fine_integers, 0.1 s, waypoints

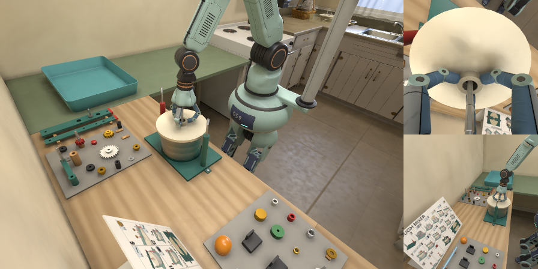R 409 -68 151, 10 5 -99, -1 100 5, 38, tips 0 -29 133, 23 12 132, -22 12 132. Base. Camera 834 455 661, -55 -53 -64, -73 68 7
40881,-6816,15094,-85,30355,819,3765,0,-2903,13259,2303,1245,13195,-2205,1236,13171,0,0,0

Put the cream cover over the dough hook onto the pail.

40881,-6816,15494,15,30339,957,4286,0,-3316,13269,2625,1457,13205,-2519,1445,13183,-1,-53,0
